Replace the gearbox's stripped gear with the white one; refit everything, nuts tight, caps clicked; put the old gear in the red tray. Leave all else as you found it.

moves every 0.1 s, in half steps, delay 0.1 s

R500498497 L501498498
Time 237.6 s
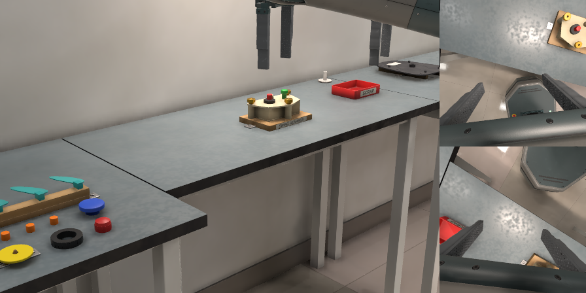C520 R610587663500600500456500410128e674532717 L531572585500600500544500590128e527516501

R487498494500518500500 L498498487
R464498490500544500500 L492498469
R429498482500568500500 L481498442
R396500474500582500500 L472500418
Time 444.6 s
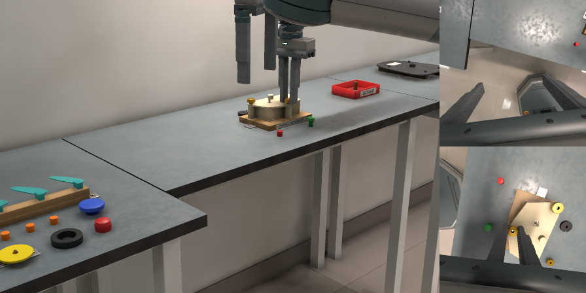C520 R545611643500600500438500578021e615538693 L519572551500600500544500590128e532520469

R503498500500642500500e495496496
R503498500500642500500
R503498500500640500500
R503498500500640500500
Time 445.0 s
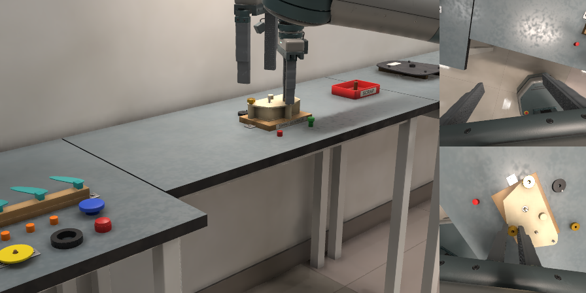C520 R545611643500600500510500600021e615538693 L519572551500600500544500590128e532520469

R503498500500642500500
R503498500500642500500e495498496
R503498500500636500500
R503498500500600500500
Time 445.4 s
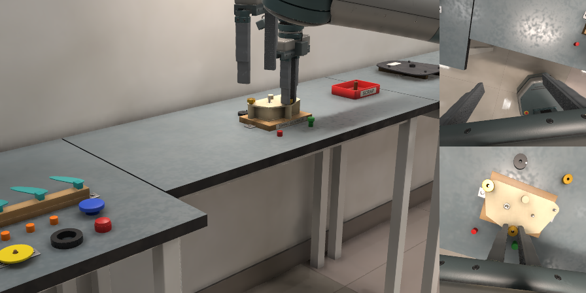C520 R545611643500600500575500566021e615537693 L519572551500600500544500590128e532520469

R502496501500560500500
hold
hold
hold
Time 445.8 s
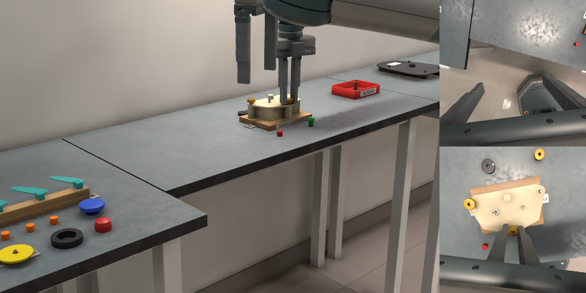C520 R545611643500600500593500536020e615537693 L519572551500600500544500590128e532520469

hold
R503496500500534500500
R503496500500562500500
R503496500500560500500
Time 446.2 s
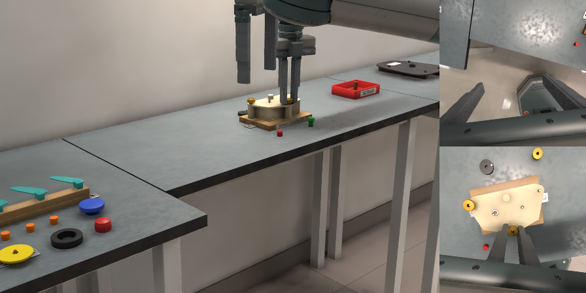C520 R545611643500600500596500529020e615537693 L519572551500600500544500590128e532520469

R503498500500540500500
hold
hold
hold
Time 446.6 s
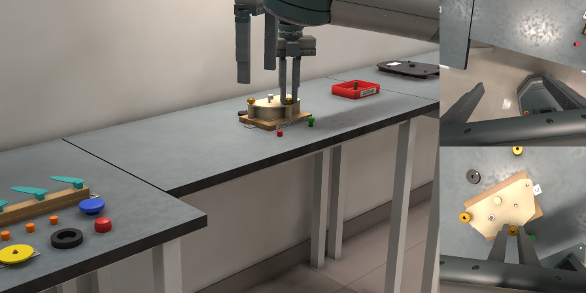C520 R545611643500600500600500508020e615537693 L519572551500600500544500590128e532520469

hold
R502498501500502500514
hold
hold
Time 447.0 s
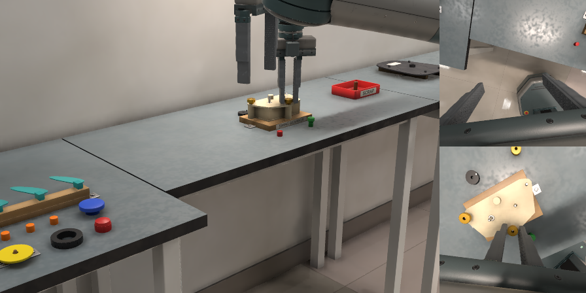C520 R545611643500600500600500508034e615537693 L519572551500600500544500590128e532520469

hold
R501494498
R501478498
R502460504500494500500
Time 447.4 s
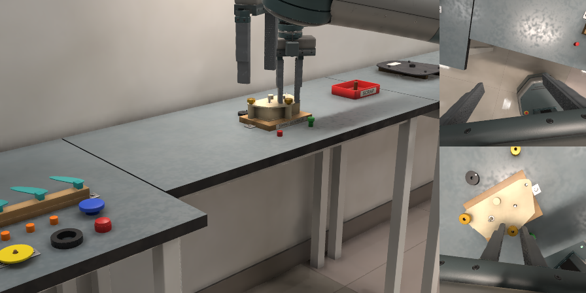C520 R545610643500600500600500507034e615537693 L519572551500600500544500590128e532520469

R498456527500462500500
R491462553500426500500
R489476575500396500500e523490517
R487490589500382500500
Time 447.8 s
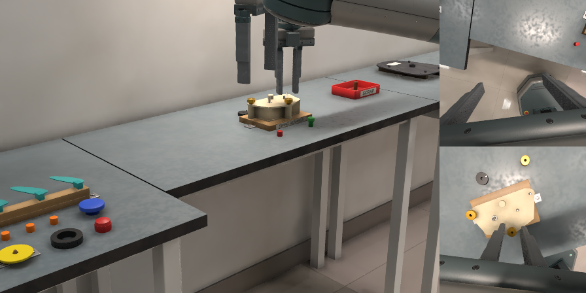C520 R544604649500600500593500537034e617534694 L519572551500600500544500590128e532520469

R486500593500378500500
R485510595500378500500
R485514595500378503500
R485522592500378503500
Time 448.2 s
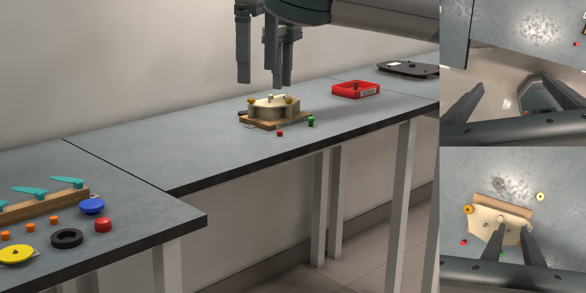C520 R541605664501600500551500586034e620536697 L519572551500600500544500590128e532520469

R486528590500376503500
R486536588502376501500
R487546583502374501500
R489554572502372501500
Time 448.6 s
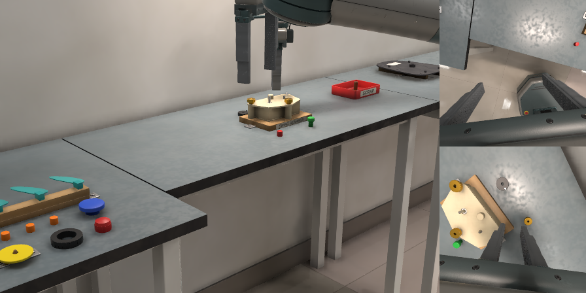C520 R539610678500600500487500599034e622540698 L519572551500600500544500590128e532520469

R493556552500366500500
R496548533502372501500
R498530514502408501500
R500514506502448501500
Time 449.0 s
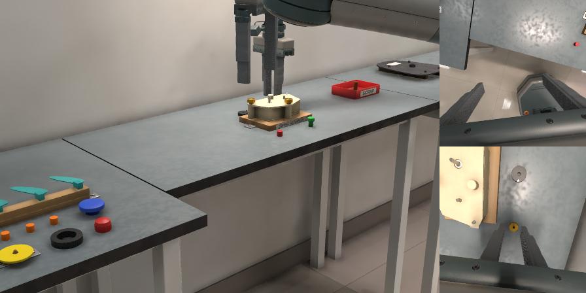C520 R538619685500600500428500569034e622544698 L519572551500600500544500590128e532520469

hold
hold
hold
hold
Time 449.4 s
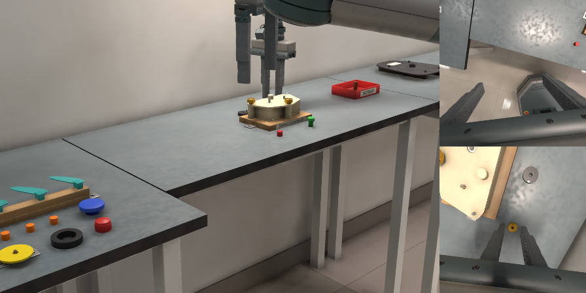C520 R538619685500600500422500562034e622545698 L519572551500600500544500590128e532520469

R501514498
R501528498e488512492
R501534498
R502528501
R503516500
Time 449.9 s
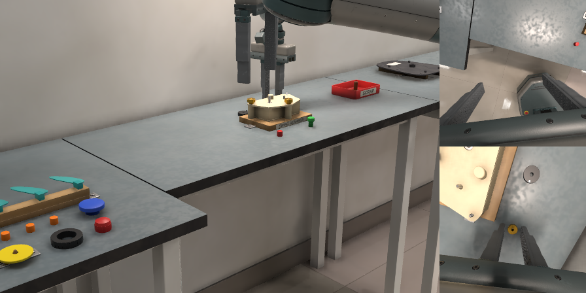C520 R537623685500600500422500563034e622546698 L519572551500600500544500590128e532520469

R503508500
hold
hold
hold
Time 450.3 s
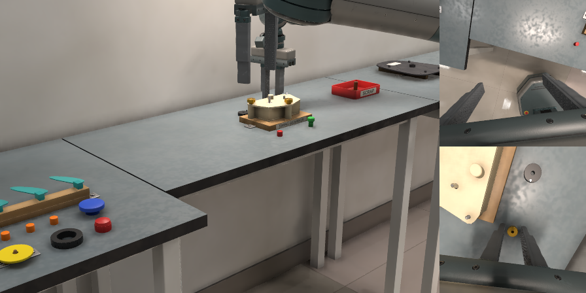C520 R538625685500600500422500563034e622547698 L519572551500600500544500590128e532520469

R503498500500500500466
hold
hold
hold
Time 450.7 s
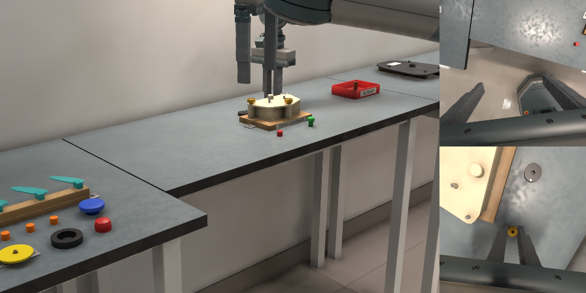C520 R538625685500600500422500563021e622547698 L519572551500600500544500590128e532520469

R501496498500494500500
R501484498500456500500
R504470495500412500500
R508452488500378500500
R513442479500362500500
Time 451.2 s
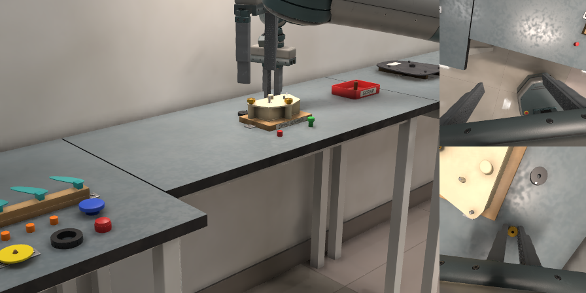C520 R538623685500600500408500540021e622545698 L519572551500600500544500590128e532520469

R516436469500356500500
R521438460500354500500
R525442453500352500500
R529448448500352497500
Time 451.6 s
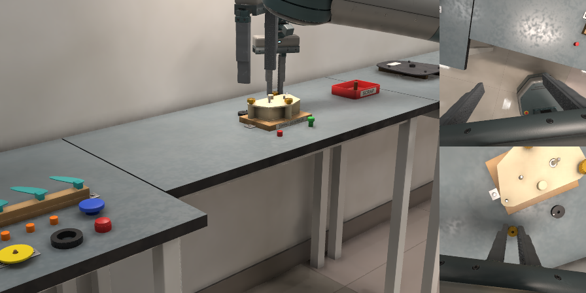C520 R540614680499600500407500464021e624541700 L519572551500600500544500590128e532520469

R532456444500352497500e503476503 Le499504504
R534464442500354497500e504480501
R527478450500354500500e500490500
R521492460498360499500
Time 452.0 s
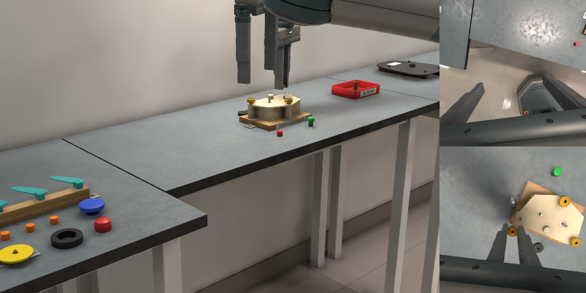C520 R545607672500600500461500408021e625538700 L519572551500600500544500590128e532520469

R514498475500396500500
hold
hold
hold
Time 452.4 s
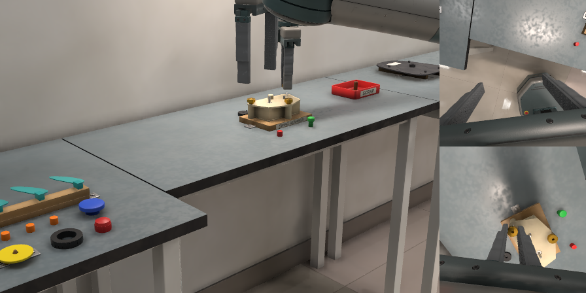C520 R546607668500600500514500401021e625538700 L519572551500600500544500590128e532520469

hold
hold
R503502500
R504506501
R504510501
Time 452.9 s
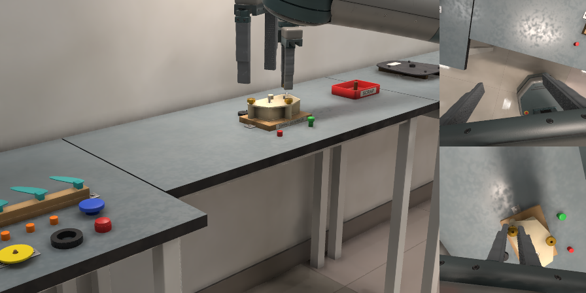C520 R547607667500600500515500401021e625538701 L519572551500600500544500590128e532520469

R503514500
R503516500
R500516500
R500512500
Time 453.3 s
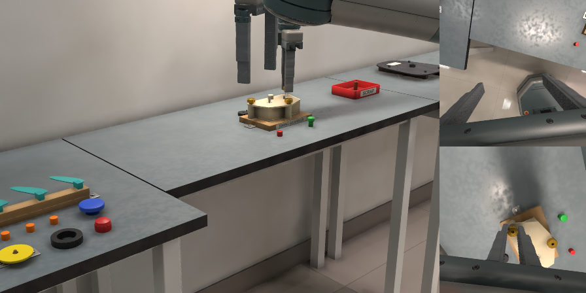C520 R547609668500600500515500401021e626540701 L519572551500600500544500590128e532520469

hold
hold
hold
R502502501500546500500
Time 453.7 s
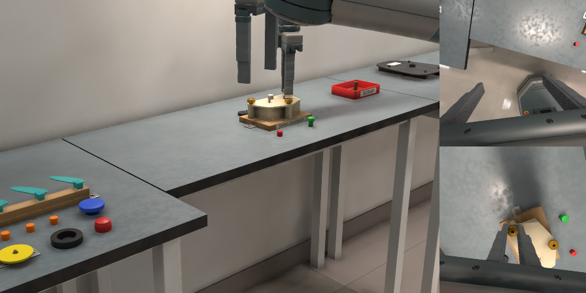C520 R547610668500600500515500401021e625540701 L519572551500600500544500590128e532520469

R502502501500592500500
R502502501500632500500e497496497
R502502501500646500500
R502502501500652500500
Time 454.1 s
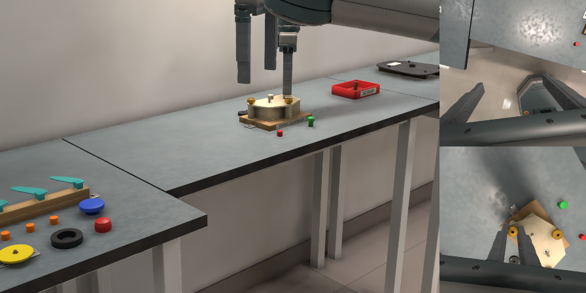C520 R547610667500600500470500405021e625539700 L519572551500600500544500590128e532520469

R502502501500654500500
R502502501500656500500
R502502501500656500500
R502502501500656500500
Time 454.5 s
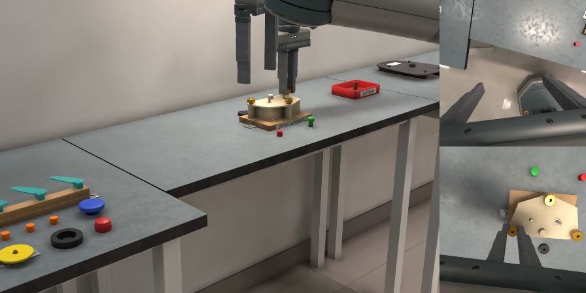C520 R547610667500600500409500458021e625539700 L519572551500600500544500590128e532520469

R502502501500656500500
R502502501502656501500e498496499
R503502503500656500500
R503502503500656500500
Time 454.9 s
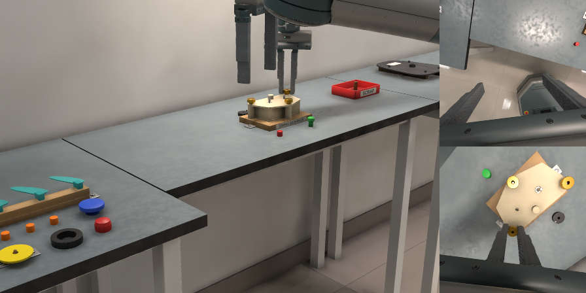C520 R547610667500600500404500529021e625540700 L519572551500600500544500590128e532520469

R504502501500656500500
R504502501500656500500
R504502501501656498500
R504500501501656498500e497498497
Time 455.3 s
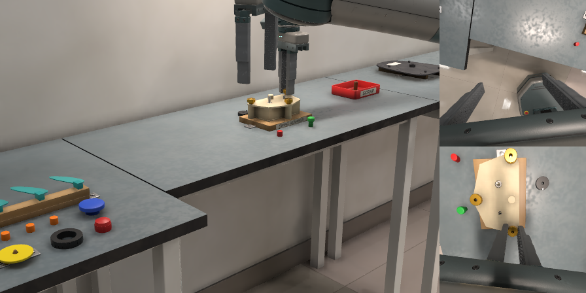C520 R546610667500600500467500595021e626539701 L519572551500600500544500590128e532520469

R504500501501656498500
R504500501500656500500
R504500501500656500500
R503500500500656500500
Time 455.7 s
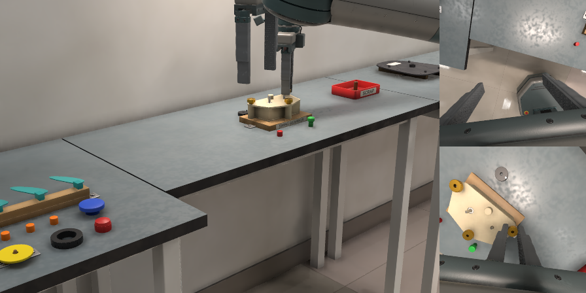C520 R546610668500600500540500592021e626539701 L519572551500600500544500590128e532520469

R504500498500654500500e497494497
R504500498500654500500
R504500498500654500500
R503500500500654500500
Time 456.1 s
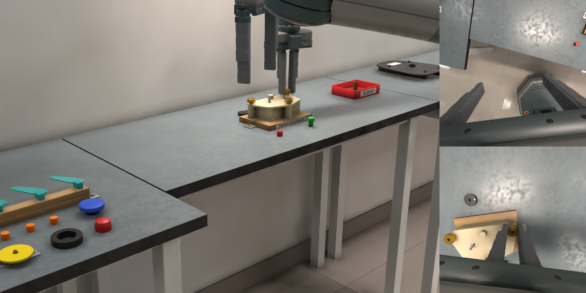C520 R547610668500600500598500522021e626538701 L519572551500600500544500590128e532520469

R503500500498646499500
R503500500500608500500
R503500500500564500500
hold
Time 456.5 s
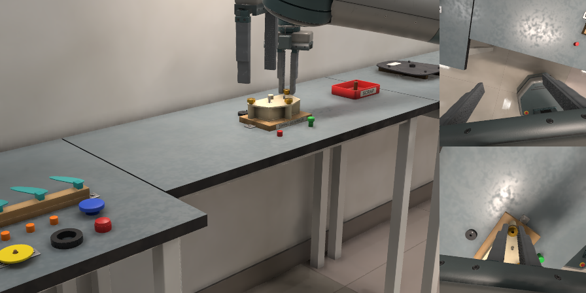C520 R547611668500600500588500452021e626538701 L519572551500600500544500590128e532520469

hold
hold
hold
R501500498500486500510
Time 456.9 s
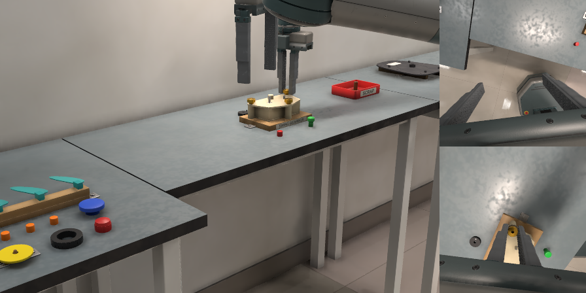C520 R547611668500600500584500445021e626538701 L519572551500600500544500590128e532520469

R501500498500468500509
R501500498500430500500
R501498498500394500500
R503498500500368500500e493500496
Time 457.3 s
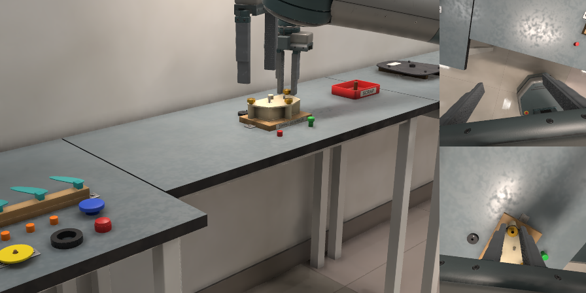C520 R547611668500600500593500464030e626538701 L519572551500600500544500590128e532520469

R503498500500354500500
R503498500500350500500
R503500500500348500500
R500498500500348500500
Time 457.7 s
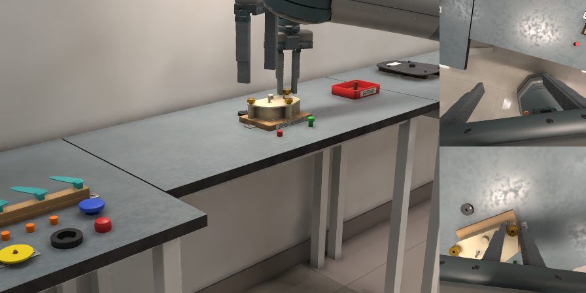C520 R547611668500600500592500540030e625538701 L519572551500600500544500590128e531519469

R500498500500348500500
R501498498500346500500
R503498500500346500500
R503498500500346500500
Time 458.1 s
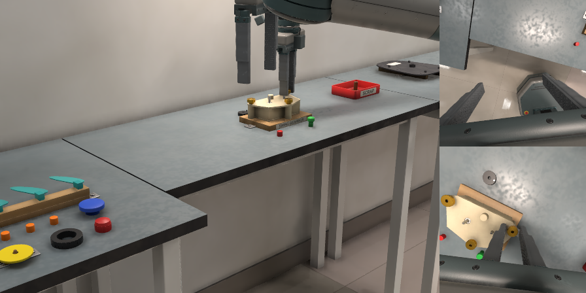C520 R547611668500600500532500595030e625539700 L519572551500600500544500590128e531519469

R503496500500348500500
R501498498500348500500e495498496
R501498498498348499500
R503498500498348499500
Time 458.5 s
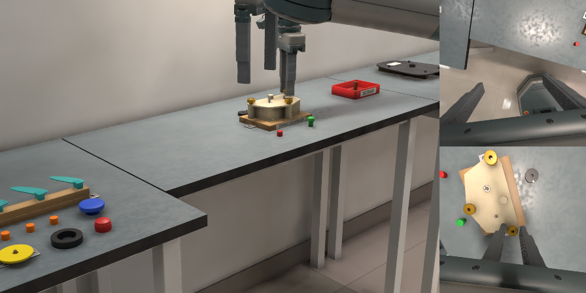C520 R547611668500600500452500588030e625539701 L519572551500600500544500590128e532520469

R502496501500348500500
R503498500499348502500
R503498500500346500500
R501498498500346500500
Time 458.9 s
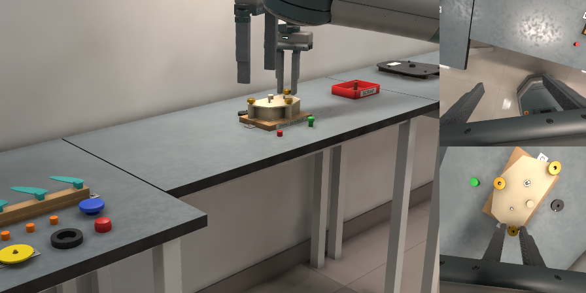C520 R547611668500600500403500524030e626540701 L519572551500600500544500590128e532520469

R500498500500346500500e497500497
R500498500500348500500
R502498501500348500500
R503498500500348500500
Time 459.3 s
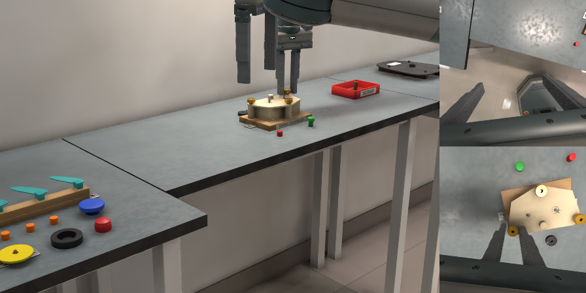C520 R547611668500600500417500445030e626540701 L519572551500600500544500590128e532520469

R503498500500348500500
R503498500500348500500
R503498500500354500500
R501498498500392500500
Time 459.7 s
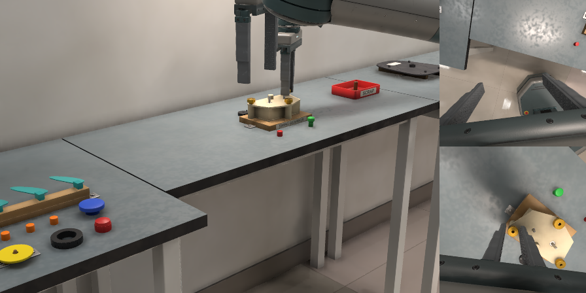C520 R547611668500600500484500401030e626540701 L519572551500600500544500590128e532520469

Re497498497
R501500498500474500500
hold
hold
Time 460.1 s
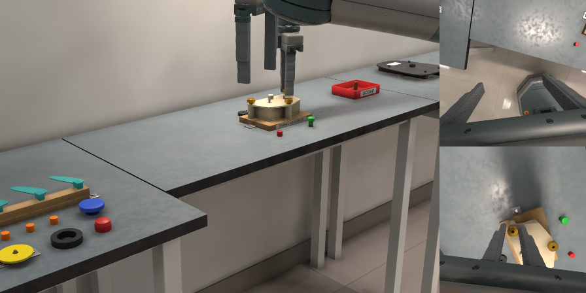C520 R547611668500600500521500402030e626540701 L519572551500600500544500590128e532519469

hold
R503498500500512500470
R503496500500530500500
R503496500500570500500
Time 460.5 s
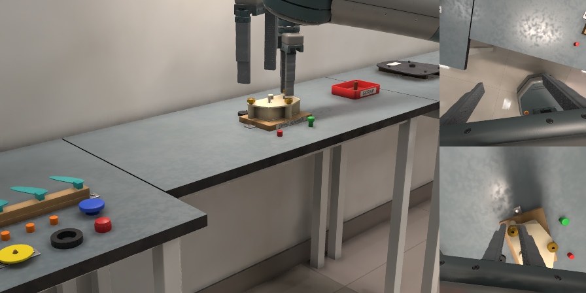C520 R547611668500600500519500402021e626540701 L519572551500600500544500590128e532519469

R503496500500606500500
R503496500500634500500
R502496501500646500500e497498497
R502496501500652500500
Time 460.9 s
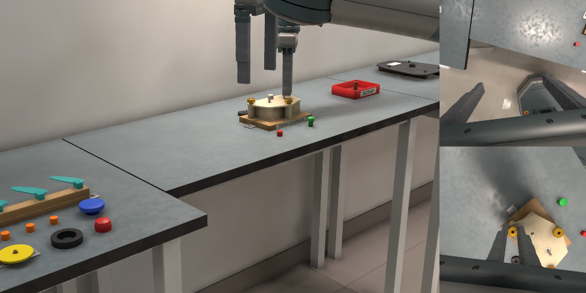C520 R547611667500600500464500407021e626540701 L519572551500600500544500590128e532519469

R502496501500654500500
R502496501501654498500
R502496501501654498500
R502496501501654498500e495496496
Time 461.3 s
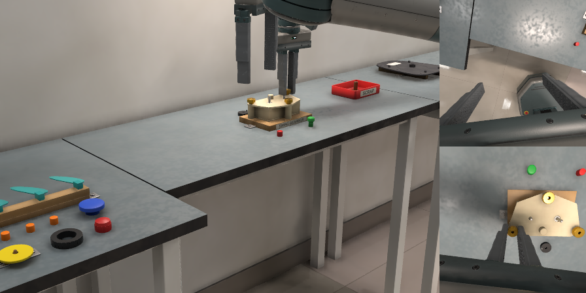C520 R547611667500600500411500454021e626540701 L519572551500600500544500590128e532519469

R502496501500656500500
R503496500500656500500
R503496500500656500500
R503496500501654498500e495496496
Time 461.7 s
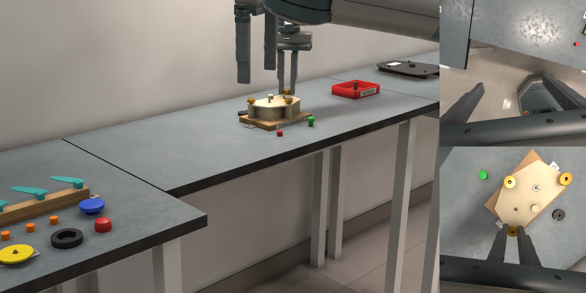C520 R547611667500600500411500545021e626540701 L519572551500600500544500590128e532519469

R503496500501654498500
R503496500500654500500
R503496500500654500500
R503496500500654500500
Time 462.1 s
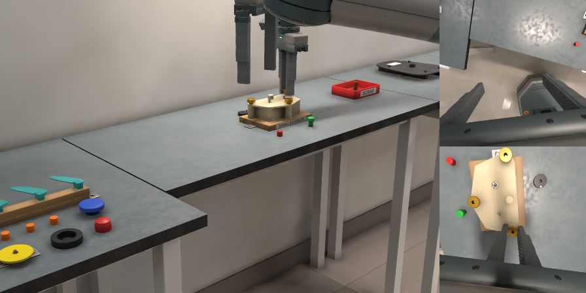C520 R547611668500600500473500596021e626539701 L519572551500600500544500590128e532520469

R503496500500654500500e497494497
R503496500500654500500
R503496500500654500500
R503496500500654500500
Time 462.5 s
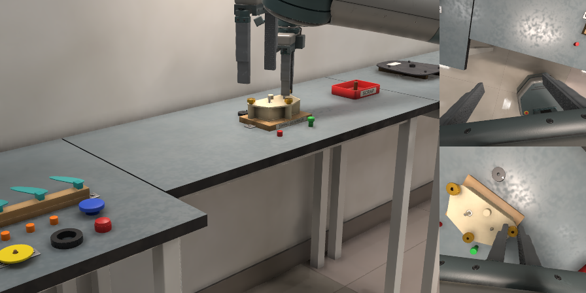C520 R547611668500600500554500584021e626538701 L519572551500600500544500590128e532520469

R503496500500654500500
R503496500500654500500
R503496500500654500500
R503496500500656500500e497492497
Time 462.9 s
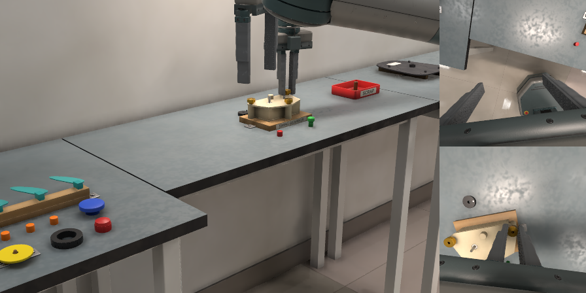C520 R547611668500600500599500517021e626539701 L519572551500600500544500590128e532520469

R503496500500648500500
R503496500500608500500
R503496500500562500500
hold
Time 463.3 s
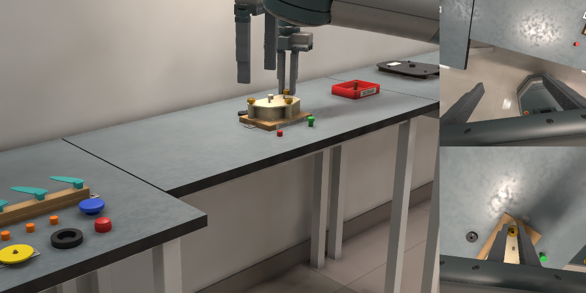C520 R547611668500600500585500447021e626537701 L519572551500600500544500590128e532520469

hold
hold
hold
R503496500500488500510
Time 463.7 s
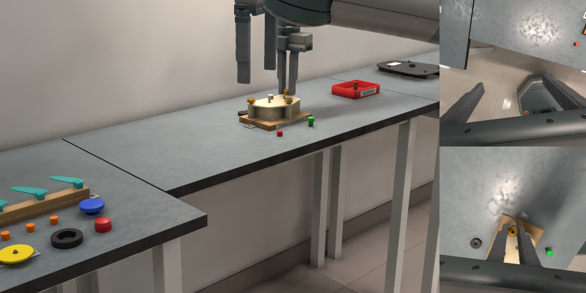C520 R547611668500600500581500442021e626537701 L519572551500600500544500590128e532520469

R503496500500470500509
R503496500500432500500
R501498498500394500500
R501500498500366500500
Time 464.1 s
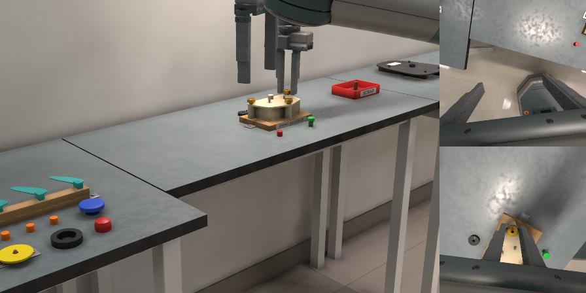C520 R547611668500600500592500460030e626538701 L519572551500600500544500590128e532520469

R501500498500354500500
R503498500500348500500
R503498500500346500500e493502496
R503498500500346500500
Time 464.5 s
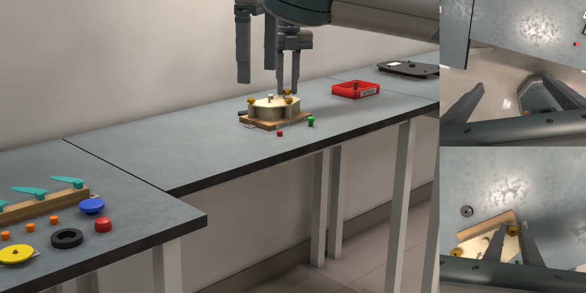C520 R547611668500600500593500536030e626539701 L519572551500600500544500590128e532520469

R501498498500346500500
R501500498500346500500
R500498500500346500500
R502498501499346502500
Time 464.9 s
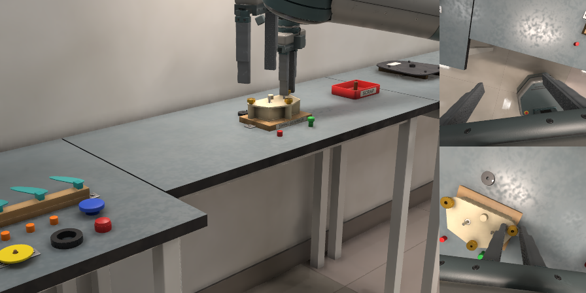C520 R547611667500600500536500593030e625539700 L519572551500600500544500590128e531519469

R503498500499346502500
R503498500500346500500
R501498498500346500500e495500496
R501498498500346500500
